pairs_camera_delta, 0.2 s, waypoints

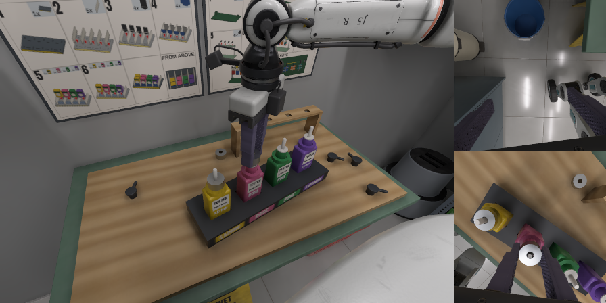R 55 8 467, 0 75 67, 53 -57 63, 36. L -400 386 182, 0 75 67, 85 -35 40, 128. Base. Head -32 42. Camera 507, 0 -75 -67

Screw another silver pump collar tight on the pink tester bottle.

R: position x=+0 y=+5 z=+4 grip=-15 | base forward=+0 left=+0 turn_left=+0.0
